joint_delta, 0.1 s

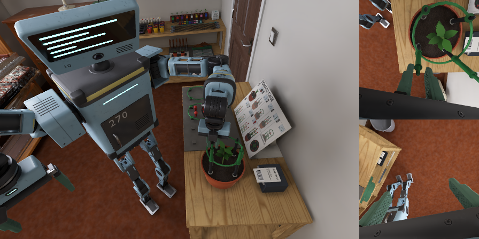R joints -6 135 29 94 134 -94 23, 374 -375 558, 3 0 -100, 0 -100 0, 110. L joints 103 30 -86 91 -84 97 2, 474 138 347, 0 0 -100, 86 51 0, 22. Torso joints 521. Base. Camera 730 -242 973, -53 45 -72, 71 70 -9

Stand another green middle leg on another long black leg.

R500501500501500500501500 L524526516519524528497500 B500500500
